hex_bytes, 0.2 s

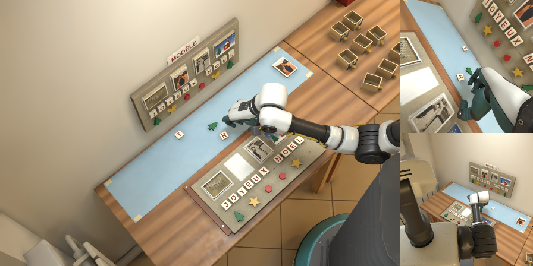R 32 1245 678, 9 99 -4, -92 10 37, 26, tips 16 19 106, 17 75 107, 7 44 74, -10 41 66, -22 39 60. Base. Camera 1298, -7 88 47, 100 8 0

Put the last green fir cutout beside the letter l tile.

7DE9EF841815842AA8BB6800800800800800800800800800800800800800800800800800800
